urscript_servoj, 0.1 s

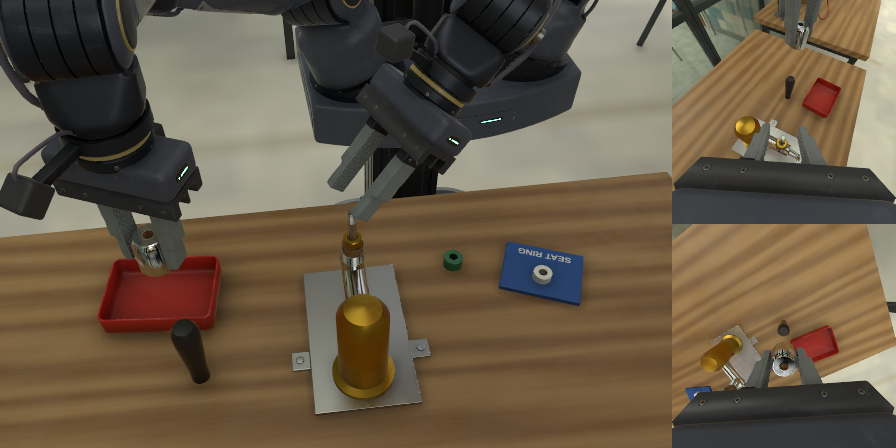R joints 36 50 69 43 -69 107 -154, 570 -426 227, 0 0 -100, -46 -89 0, 35. L joints -43 49 -8 73 24 35 129, 519 -231 212, 23 -66 -72, -94 -33 0, 39. Torso joints 456. Camera 973 -305 658, -68 8 -73, 16 99 -4
servoj([0.6329, 0.8692, 1.2017, 0.7502, -1.2063, 1.8673, -2.6807]) # right
rq_move(174) # right
servoj([-0.7500, 0.8527, -0.1313, 1.2795, 0.4276, 0.6188, 2.2460]) # left
rq_move(164) # left
set_torso([0.456])

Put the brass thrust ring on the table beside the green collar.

servoj([0.6320, 0.8691, 1.2015, 0.7486, -1.2066, 1.8679, -2.6813]) # right
rq_move(197) # right
servoj([-0.7420, 0.8639, -0.1236, 1.2891, 0.4326, 0.6001, 2.2336]) # left
rq_move(175) # left
